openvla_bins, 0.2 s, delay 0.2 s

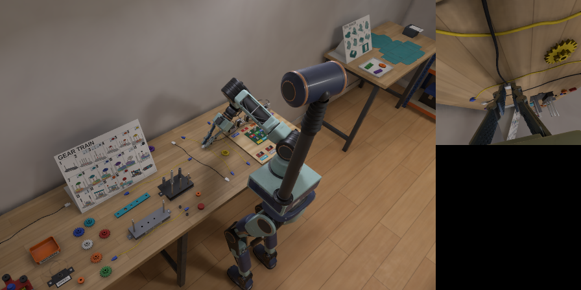R -67 -11 1919, -62 77 13, 64 60 -49, 16. Base. Camera 1384, 9 -70 -71

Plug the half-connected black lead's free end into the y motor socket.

146 107 115 144 127 106 0 128 128 128
